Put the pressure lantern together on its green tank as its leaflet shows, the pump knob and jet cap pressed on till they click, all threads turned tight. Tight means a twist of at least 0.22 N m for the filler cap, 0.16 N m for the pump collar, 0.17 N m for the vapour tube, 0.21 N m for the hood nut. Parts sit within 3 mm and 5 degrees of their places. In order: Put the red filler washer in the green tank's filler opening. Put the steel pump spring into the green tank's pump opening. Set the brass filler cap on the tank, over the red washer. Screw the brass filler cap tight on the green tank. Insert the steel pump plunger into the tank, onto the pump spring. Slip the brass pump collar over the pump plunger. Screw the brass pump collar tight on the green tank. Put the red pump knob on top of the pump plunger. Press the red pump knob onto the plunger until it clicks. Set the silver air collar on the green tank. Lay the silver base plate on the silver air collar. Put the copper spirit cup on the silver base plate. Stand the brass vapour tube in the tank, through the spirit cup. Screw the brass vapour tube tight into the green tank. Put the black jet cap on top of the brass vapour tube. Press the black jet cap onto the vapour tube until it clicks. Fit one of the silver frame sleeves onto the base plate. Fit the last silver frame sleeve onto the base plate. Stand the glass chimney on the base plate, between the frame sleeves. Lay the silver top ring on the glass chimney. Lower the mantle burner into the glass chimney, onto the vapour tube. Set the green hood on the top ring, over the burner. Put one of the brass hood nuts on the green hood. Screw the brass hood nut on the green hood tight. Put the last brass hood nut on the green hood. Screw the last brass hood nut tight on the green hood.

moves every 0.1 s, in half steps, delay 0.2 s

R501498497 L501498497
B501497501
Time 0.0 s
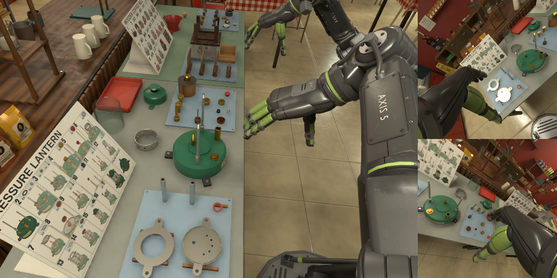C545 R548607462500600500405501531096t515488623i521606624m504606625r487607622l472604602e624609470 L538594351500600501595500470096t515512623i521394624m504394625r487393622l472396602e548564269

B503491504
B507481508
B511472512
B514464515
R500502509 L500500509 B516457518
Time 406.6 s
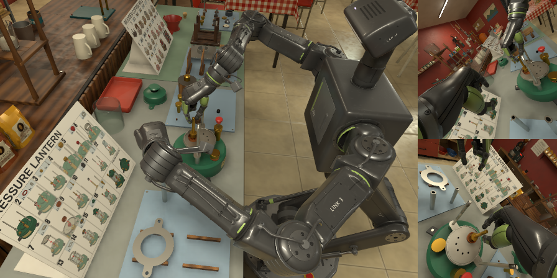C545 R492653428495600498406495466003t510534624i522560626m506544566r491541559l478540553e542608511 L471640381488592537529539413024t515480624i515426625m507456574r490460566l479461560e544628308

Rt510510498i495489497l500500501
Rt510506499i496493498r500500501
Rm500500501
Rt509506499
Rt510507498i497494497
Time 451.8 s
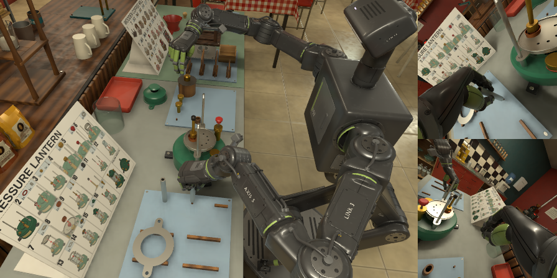C545 R478639476483593466457462418000t515542624i524551625m506550625r490541560l479540555e562625537 L494675377495600502594506465006t515467624i524446625m506445625r490458557l478458551e555628299

L502436504
Re498502498 L505422508498502498500e489466509
L509418517e483464511
L512420529500504500500e476466522
L518428545500506500500e468468529
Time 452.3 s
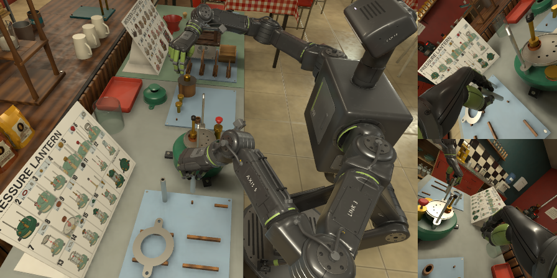C545 R478639476483593466456462418000t515542624i524551625m506550625r490541560l479540555e562625536 L494661377495600501593505464006t515467624i524446625m506445625r490458556l478458551e554623299

L525436554500508500500e465468535
L527442562500510500500e463466539
L530448568500510500500
L528452572500510500500
L524454574500510500500
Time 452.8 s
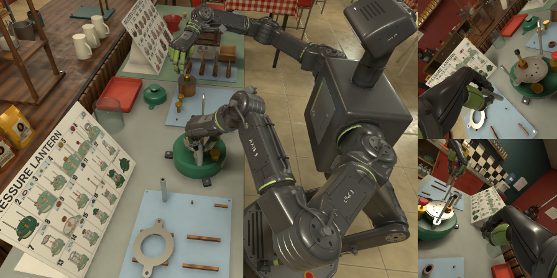C545 R478640476483593466456462418000t515542624i524551625m506550625r490541560l479540555e562625536 L500642390495600501591505459006t515467624i524446625m506445625r490458556l478458551e546614307

L518456575500510500500
L512454575500510502500
L508454576500510502500
L502456576500512500500e476464568
R502496498 L496456577500512500500
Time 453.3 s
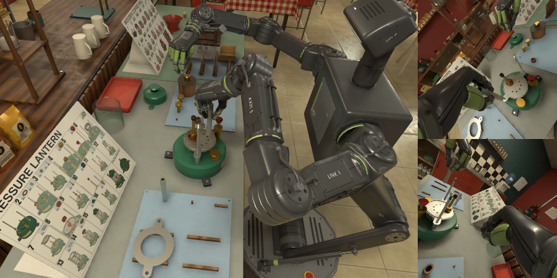C545 R478640477483593466456462418000t515542624i524551625m506550625r490541560l479540555e562625536 L505630411495600501586505450006t515467624i524446625m506445625r490458556l478458551e535604324

L490456575500510502500
L486458573500510502500
L486460569502510500500
L489468559502508500500
L492482549500506502500
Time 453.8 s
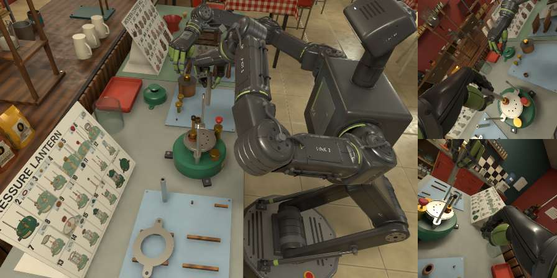C545 R478639477483592466456462418000t515542624i524551625m506550625r490541560l479540555e562625536 L503618432495600501581505441006t515467624i524446625m506445625r490458556l478458551e529596344

L493502535500506502500
L496518522
L499522510
L500516502
L502508498
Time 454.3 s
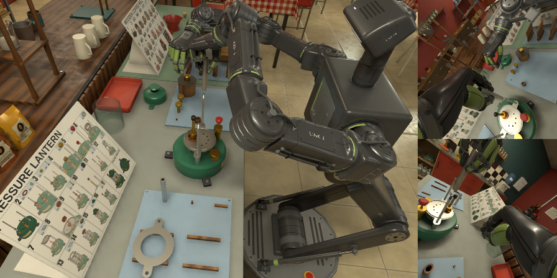C545 R478639477483592466457462418000t515542624i524551625m506550625r490541560l479540555e562625536 L500616445495600501577504437006t515467624i524446625m506445625r490458556l478458551e527595356

hold
L504500498
hold
hold
hold
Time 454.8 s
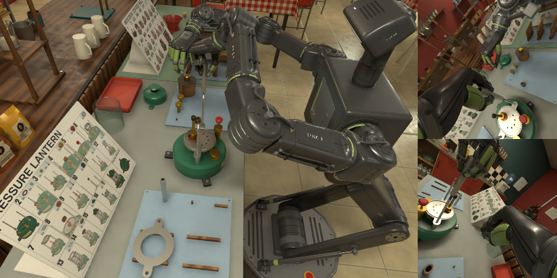C545 R478639477483592466457462418000t515542624i524551625m506550625r490541560l479540555e562625536 L500619446495600502577505437006t515467624i524446625m506445625r490458556l478458551e527596356

hold
hold
Rm500499500
L502496496
hold
L502498496
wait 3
L502498496502500500500
L502500496502500498500
L502502496502500498500
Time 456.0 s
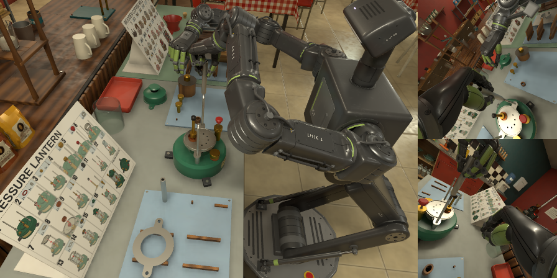C545 R478639477483592466457462418000t515542624i524551625m506550625r490541560l479540555e562625536 L500619446495600502577505437006t515467624i524446625m506445625r490458556l478458551e527596356

L502502498
L502502498
L504502498
L504502498
L502502498e502496498
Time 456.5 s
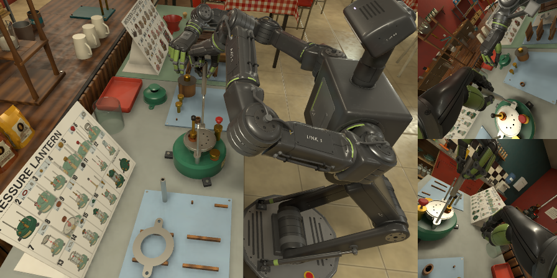C545 R478639477483592466457462418000t515542624i524551625m506550625r490541560l479540555e562625536 L500620446496600503577505437006t515467624i524446625m506445625r490458556l478458551e526597355

L502504498
hold
L502502498
L502502496
L502504496
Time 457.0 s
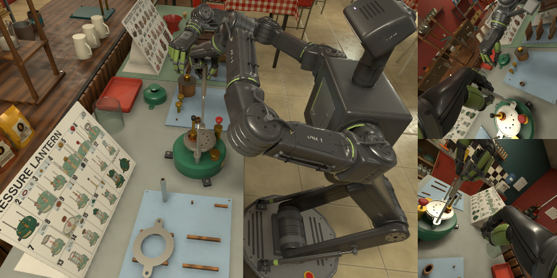C545 R478639477483592466457462418000t515542624i524551625m506550625r490541560l479540555e562625536 L500622446496600503577505437006t515467624i524446625m506445625r490458556l478458551e527597355

L502502498
Rm500498499
hold
hold
L504518498
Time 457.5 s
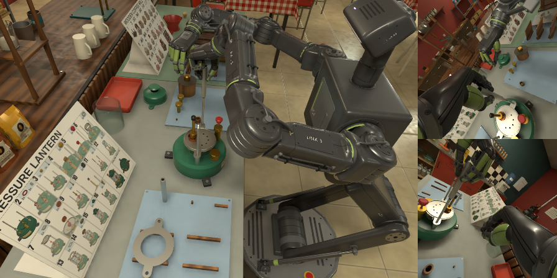C545 R478639477483592466457462418000t515542624i524551625m506550625r490541560l479540555e562625536 L500623445496600503577505437006t515467624i524446625m506445625r490458556l478458551e526598355

L504540498
L502550498
L502552496
Rm500499499 L502554496
L502554498
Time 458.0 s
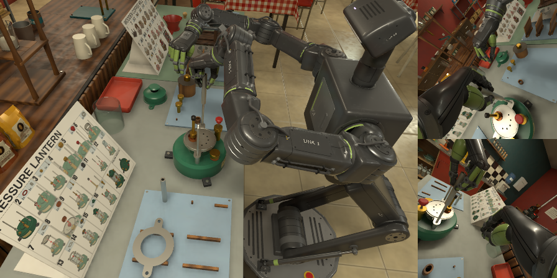C545 R478639477483592466457462418000t515542624i524550625m506550625r490541560l479540555e562625536 L500632446496600503577505437006t515467624i524446625m506445625r490458556l478458551e525602354

L504556498
L504554498e496526494
L504548498e497520492
L504542498
L502532498
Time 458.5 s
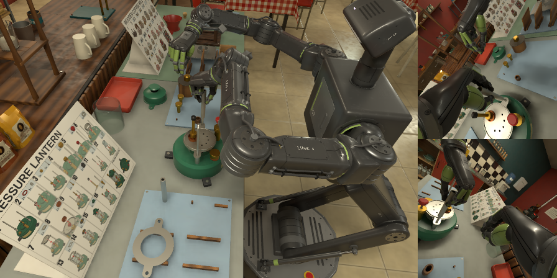C545 R478640477483592466456462418000t515542624i524550625m506550625r490541560l479540555e562625536 L500647446496600503577505437006t516466624i524446625m506445625r490458556l478458551e523610352

L504522498
L504510496
hold
hold
hold
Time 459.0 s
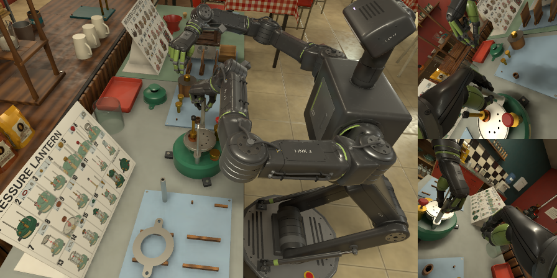C545 R478639477483592466457462418000t515542624i524550625m506550625r490541560l479540555e562625536 L500654446496600503577505437006t516466624i524446625m506445625r490458556l478458551e523614351

hold
L502500498
L502502498
L502502498
L502502498
L502502498t500487496r500499500
Rt501503499 L504502498
L504502498
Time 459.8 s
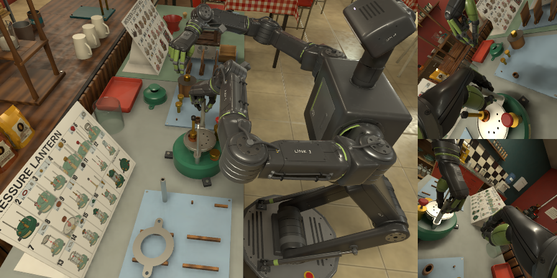C545 R478639477483592466457462418000t515542624i524550625m506550625r490541560l479540555e562625536 L500655446496600503577505437006t516466624i524446625m506445625r490458556l478458551e523614351

L502502496
L502504496
hold
L502498498
hold
hold
